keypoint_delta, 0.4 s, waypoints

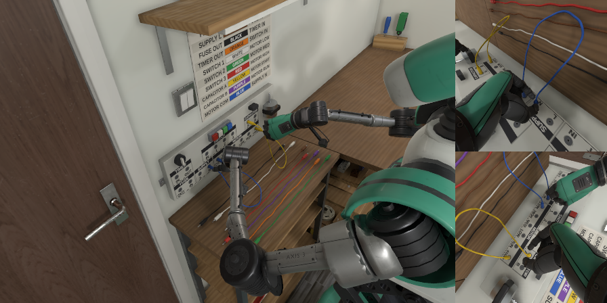R 104 646 912, -23 47 85, -88 28 -39, 8, tips 15 31 125, 15 63 125, 6 43 74, -10 41 66, -21 39 59. L -101 708 786, -74 57 37, -64 -42 -64, 3, tips 15 -35 123, 16 -62 126, 6 -44 63, -10 -43 56, -22 -42 51. Base. Camera 831, -6 63 78, 100 9 0

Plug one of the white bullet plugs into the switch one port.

R510505515519494504523486515t500500500i500500500m500499500r500500500l500500500 L542462471481487463477487479t500502500i499500500m500501507r500503505l500502505 B500500500
